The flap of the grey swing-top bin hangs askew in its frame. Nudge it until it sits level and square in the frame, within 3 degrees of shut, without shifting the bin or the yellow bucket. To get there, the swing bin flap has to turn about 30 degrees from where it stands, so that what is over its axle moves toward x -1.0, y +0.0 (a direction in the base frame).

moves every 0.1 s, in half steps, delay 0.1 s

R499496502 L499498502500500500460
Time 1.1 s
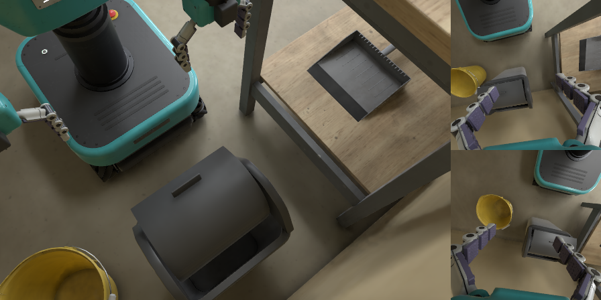C568 R427639303500600500579500561116e399499354 L501642359500600500580500561116e473501406

L494504489498500499460
L488514467496500498460
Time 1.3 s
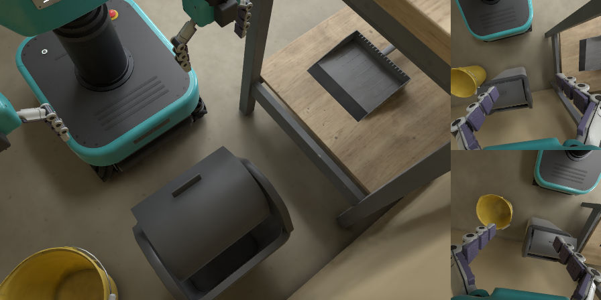C568 R427638303500600500579500561116e399499354 L501642359500600500579500561114e473501406

L477530436495500496460
L470544411493500495460
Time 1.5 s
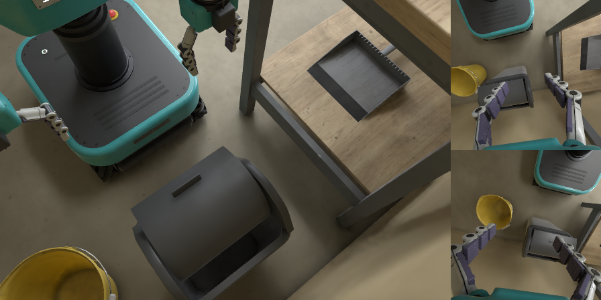C568 R427638303500600500579500561116e399499354 L500643356501600499579500561076e473502404

L464554396492500494460
L461560392492502494460
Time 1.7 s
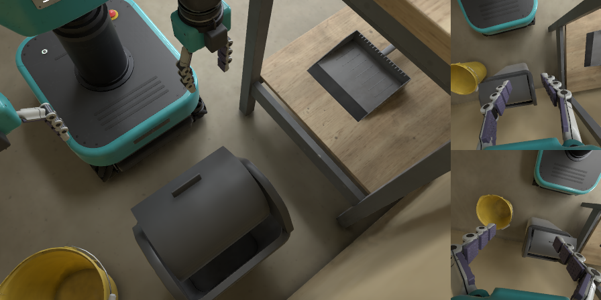C568 R427638303500600500579500561116e399499354 L497648347502600497579500561056e473506399

L461564392492502494460
L462568395492502494474
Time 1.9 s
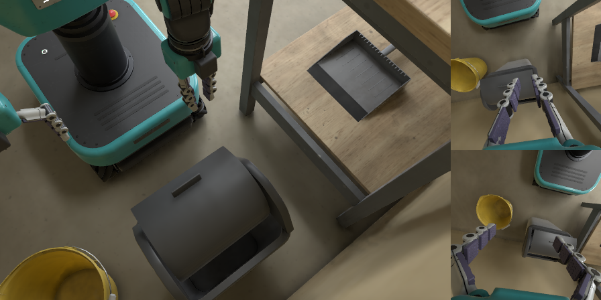C568 R427638303500600500579500561116e399499354 L493655335505600495580499560015e470514389

L463572397490500493500
L466578401490500493500
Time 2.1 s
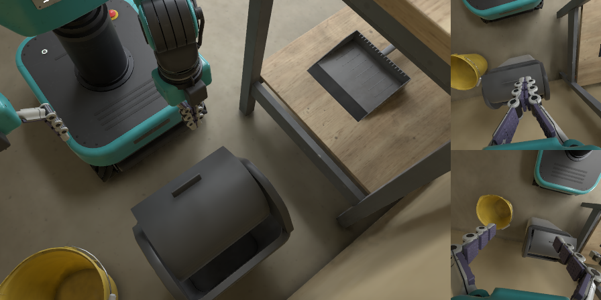C568 R427638303500600500579500561116e399499354 L490660328506600493580499560000e470518386

L469580415492500494500
L475578431491502496500
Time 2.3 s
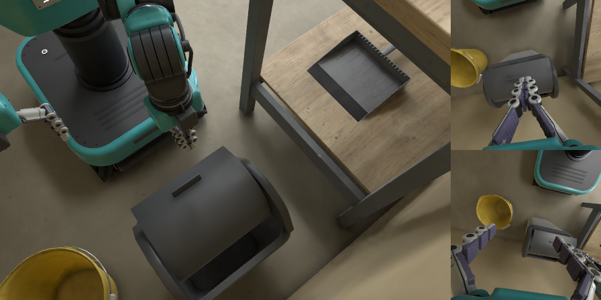C568 R427638303500600500579500561116e399499354 L487667320508599490580499560000e468525380

L483566452493502497500
L489552469494500498500
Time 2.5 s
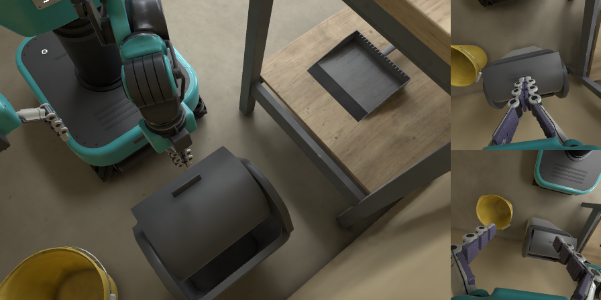C568 R427638303500600500579500561116e399499354 L485674314510599488580499560000e466533375

L494532484496500498500
hold
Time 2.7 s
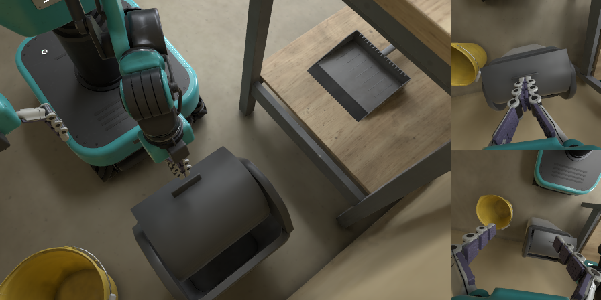C568 R427638303500600500579500561116e399499354 L484679311510599487580500560000e465538372

hold
hold
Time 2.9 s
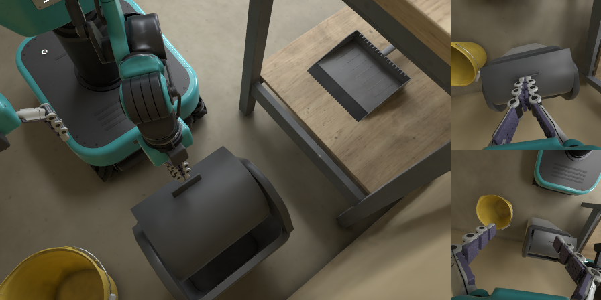C568 R427638303500600500579500561116e399499354 L484680310510598486580500560000e465540371

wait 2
L501496503
L501494503
hold
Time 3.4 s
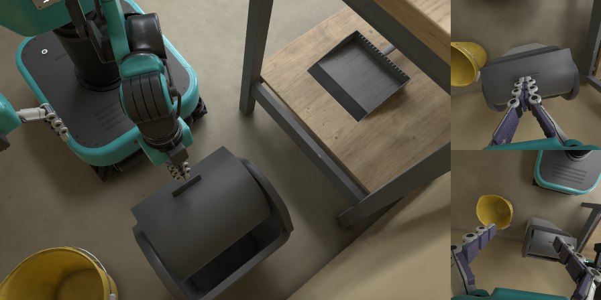C568 R427638303500600500579500561116e399499354 L484680310510598486580500560000e465540371

L501494503
hold
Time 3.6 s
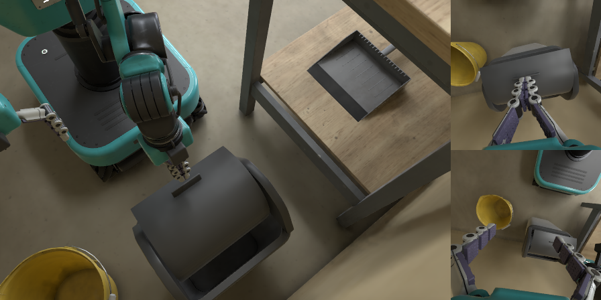C568 R427638303500600500579500561116e399499354 L484680311510598486580500560000e465540372

hold
L501500503
L502514501
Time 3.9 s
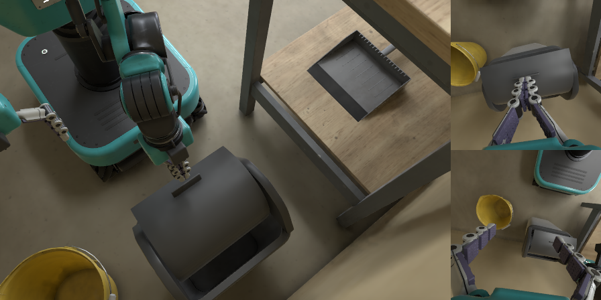C568 R427638303500600500579500561116e399499354 L484680311510598486580500560000e465540372

L503528497
L503542497
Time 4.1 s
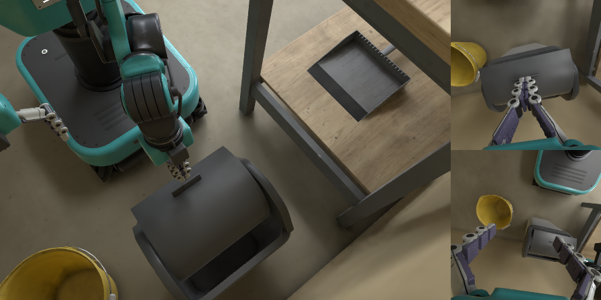C568 R427638303500600500579500561116e399499354 L484681311510598486580500560000e465540371

L503550497
L500554500
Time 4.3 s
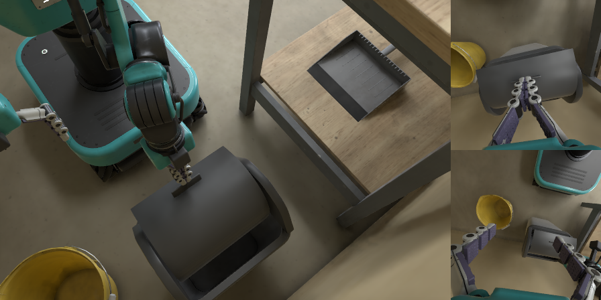C568 R427638303500600500579500561116e399499354 L485685310510598486580500560000e466544370

L500554500
L500550500
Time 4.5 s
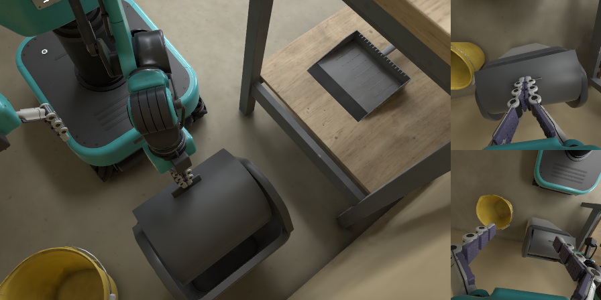C568 R427638303500600500579500561116e399499354 L485690310510598486580500560000e466548369

L503542499
L503532499
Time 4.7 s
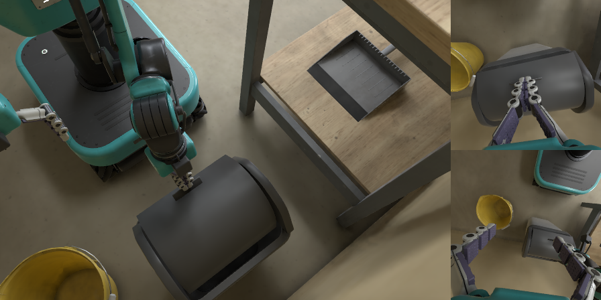C568 R427638303500600500579500561116e399499354 L485695310510598486580500560000e466553368

L503524497
L503516497
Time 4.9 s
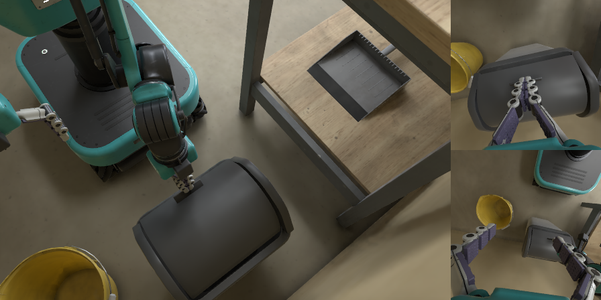C568 R427638303500600500579500561116e399499354 L485698309510598486580500560000e467556367

L503510499
hold
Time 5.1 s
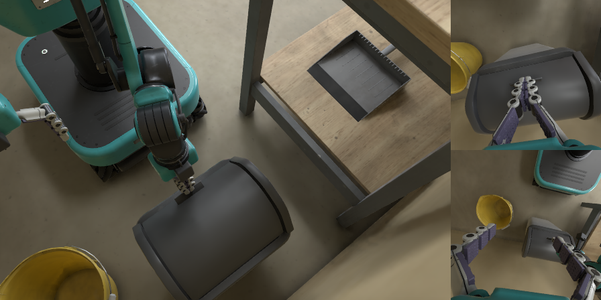C568 R427638303500600500579500561116e399499354 L485700309510598486580500560000e467558367

hold
hold
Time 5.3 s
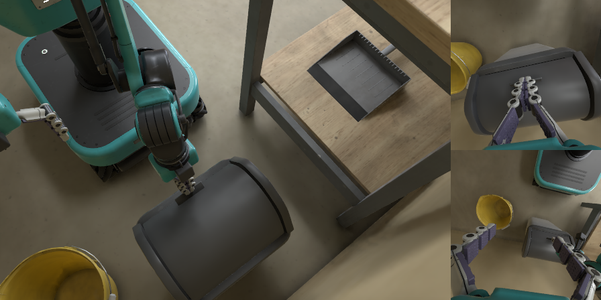C568 R427638303500600500579500561116e399499354 L485700309510598486580500560000e467559367

L499478502
L499454502500500500540
L498426504500500500540
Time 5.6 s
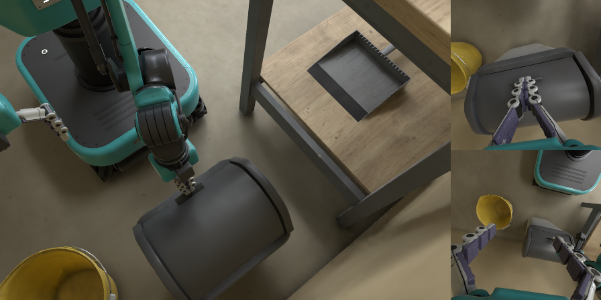C568 R427639303500600500579500561116e399499354 L485700309510598486580500560000e467558367

L498410506500500500540
L497400507500500500540
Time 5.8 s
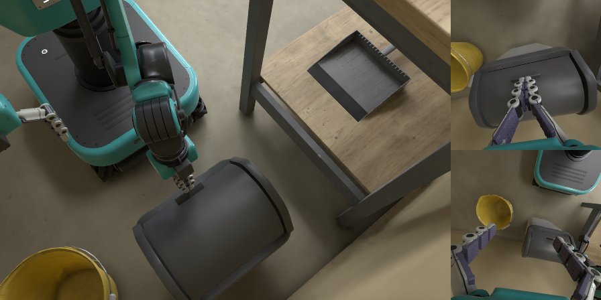C568 R427638303500600500579500561116e399499354 L485694309510598486580500560003e467553368

L495400507500500500540
L496414505500500500540
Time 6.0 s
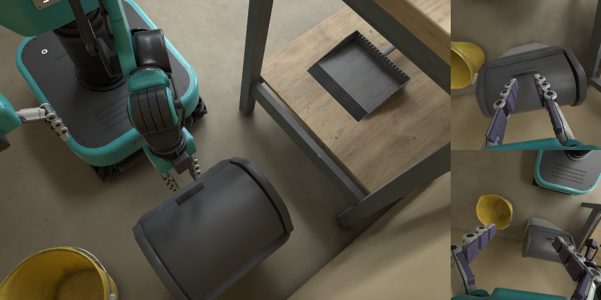C568 R427638303500600500579500561116e399499354 L485686310510599486580500560041e466545370

L498432504498500499540
L498460504498500499536
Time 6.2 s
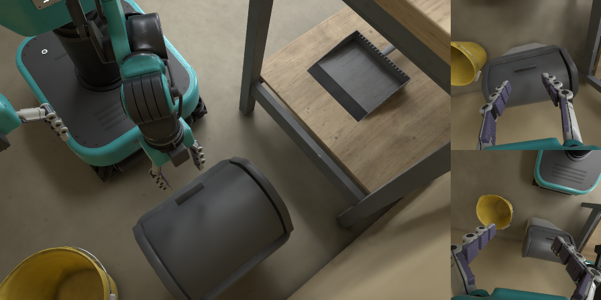C568 R427638303500600500579500561116e399499354 L484678310510599486580500560080e465538372

L501480503
hold
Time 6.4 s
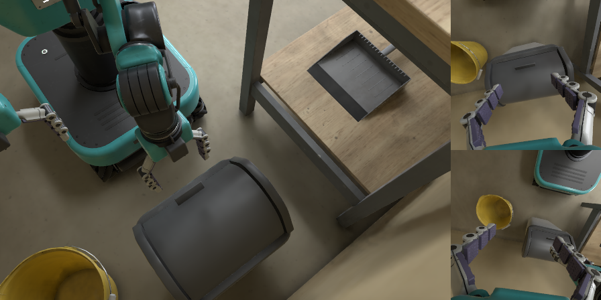C568 R427638303500600500579500561116e399499354 L484673310511598486580500560112e465534374

hold
hold
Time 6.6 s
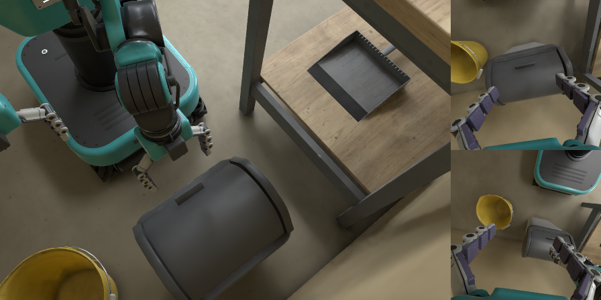C568 R427638303500600500579500561116e399499354 L484673310511598486580500560116e465534374

L499496502
hold
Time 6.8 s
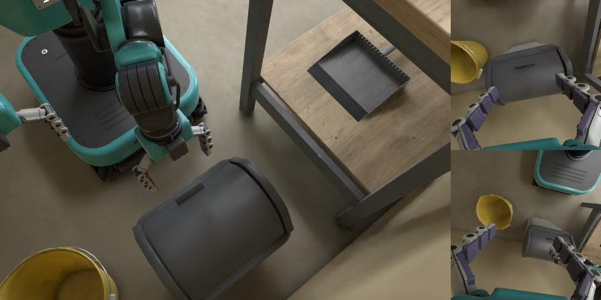C568 R427638303500600500579500561116e399499354 L485673310511598486580500560116e465534374

hold
hold
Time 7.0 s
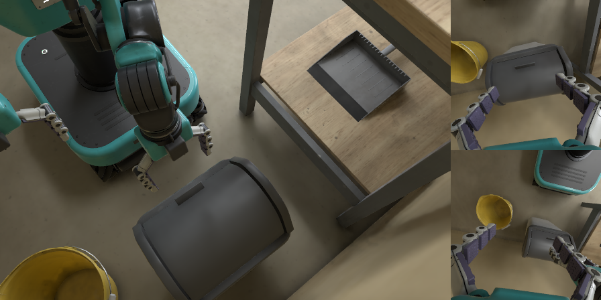C568 R427638303500600500579500561116e399499354 L484673310511598486580500560116e465534374

hold
hold
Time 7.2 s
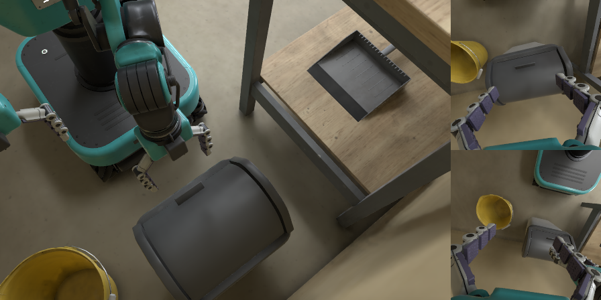C568 R427638303500600500579500561116e399499354 L484673310511598486580500560116e465534374

hold
hold
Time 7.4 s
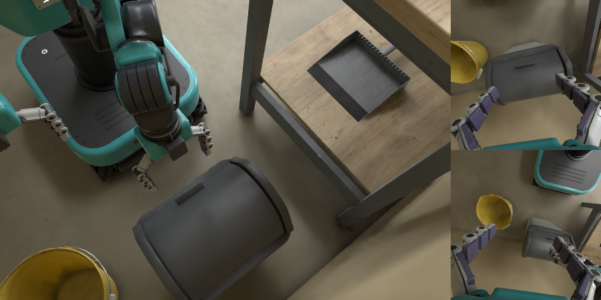C568 R427638303500600500579500561116e399499354 L484673310511598486580500560116e465534374

done
